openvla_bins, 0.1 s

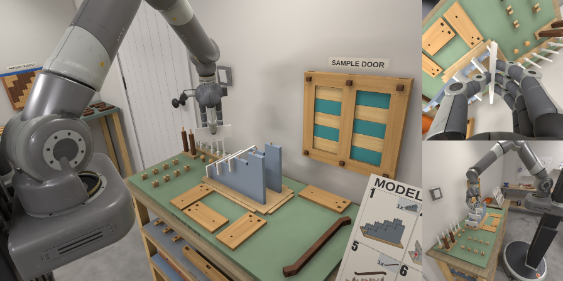R 7 -50 1079, 10 87 48, -5 -48 88, 1, tips 0 -13 175, 30 11 177, 0 11 177, -30 11 178. Base. Camera 647, -11 -91 -41

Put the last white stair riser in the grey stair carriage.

142 124 113 127 112 122 0 128 128 128 128 128 128 128 128 128 128 128 128 128 128 128
